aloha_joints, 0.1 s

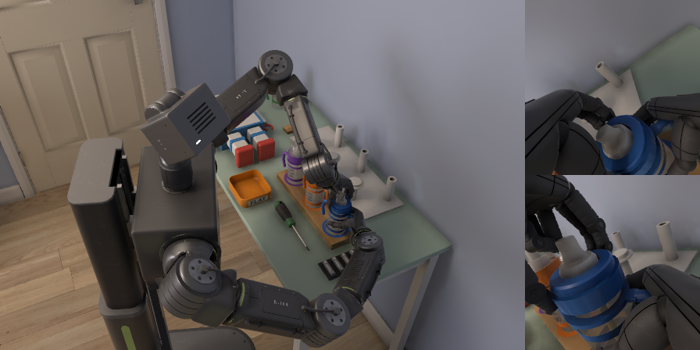R joints 59 6 -81 63 130 -38 -6, 471 196 76, -63 65 -42, 72 69 0, 49, tips 11 9 104, 19 69 105, 4 72 105, -11 72 103, -23 68 92. L joints 117 41 -130 126 61 -80 126, 471 197 135, -1 -1 -100, -80 -60 1, 46, tips 3 -11 103, 21 -72 105, 5 -68 105, -9 -36 47, -18 -35 42. Torso joints 647. Base. Camera 150 -780 1147, 8 74 -67, 100 -10 0
[2.037, 0.710, -2.265, 2.197, 1.070, -1.393, 2.193, 0.58, 0.003, -0.011, 0.103, 0.021, -0.072, 0.105, 0.005, -0.068, 0.105, -0.009, -0.036, 0.047, -0.018, -0.035, 0.042, 1.031, 0.106, -1.416, 1.095, 2.273, -0.655, -0.100, 0.61, 0.011, 0.009, 0.104, 0.019, 0.069, 0.105, 0.004, 0.072, 0.105, -0.011, 0.072, 0.103, -0.023, 0.068, 0.092, 0.647, 0.000, 0.000, 0.000]

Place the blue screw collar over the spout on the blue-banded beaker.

[2.048, 0.667, -2.284, 2.174, 1.110, -1.417, 2.273, 0.33, 0.024, -0.036, 0.098, 0.018, -0.055, 0.103, 0.005, -0.056, 0.102, -0.009, -0.036, 0.047, -0.018, -0.035, 0.042, 1.030, 0.105, -1.419, 1.094, 2.270, -0.642, -0.093, 0.43, 0.016, 0.038, 0.098, 0.017, 0.057, 0.104, 0.004, 0.063, 0.104, -0.011, 0.068, 0.102, -0.023, 0.068, 0.092, 0.646, 0.000, 0.000, -0.001]
